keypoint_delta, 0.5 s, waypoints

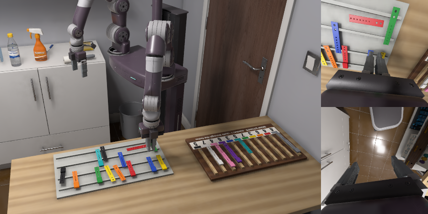R -412 771 1581, -1 100 0, 65 1 -76, 94. L -11 881 1083, 0 100 0, 95 0 32, 11. Base. Camera 950, 2 53 85, 100 -3 0

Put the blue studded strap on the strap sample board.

R499500500501501500501500500 L388506479498500499498499499 B500500500
